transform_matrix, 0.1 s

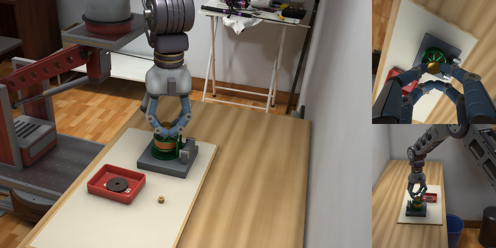R 689 -509 108, 0 0 -100, 86 50 0, 21, tips 18 -18 146, 18 18 146, -18 6 142, -18 -6 143. Base. Camera 964 -1209 561, -27 82 -51, 94 34 4
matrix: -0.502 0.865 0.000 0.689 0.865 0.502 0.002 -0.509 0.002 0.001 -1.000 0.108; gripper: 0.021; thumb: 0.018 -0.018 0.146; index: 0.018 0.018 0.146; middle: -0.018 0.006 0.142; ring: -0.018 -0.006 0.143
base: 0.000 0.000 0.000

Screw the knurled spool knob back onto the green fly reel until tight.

matrix: 0.006 1.000 0.001 0.680 1.000 -0.006 0.002 -0.512 0.002 0.001 -1.000 0.108; gripper: 0.006; thumb: 0.018 -0.004 0.141; index: 0.018 -0.002 0.138; middle: -0.018 -0.003 0.139; ring: -0.018 0.003 0.139
